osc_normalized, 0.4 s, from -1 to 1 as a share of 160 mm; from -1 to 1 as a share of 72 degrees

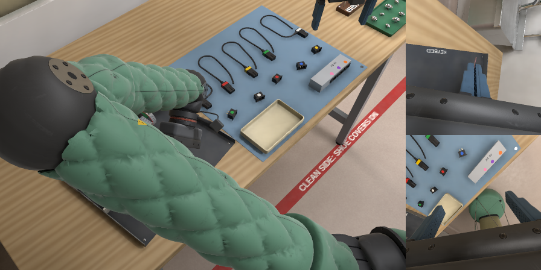R 639 55 235, 0 0 -100, 0 -100 0, 110. L 373 500 60, -79 29 -54, -31 57 76, 2. Camera -45 495 815, 57 -9 -82, -15 -99 0

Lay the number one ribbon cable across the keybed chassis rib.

[0.002, -0.005, -0.001, 0.000, 0.000, 0.000, -1.00, -0.024, -0.031, -0.148, 0.101, -0.021, -0.017, 1.00]
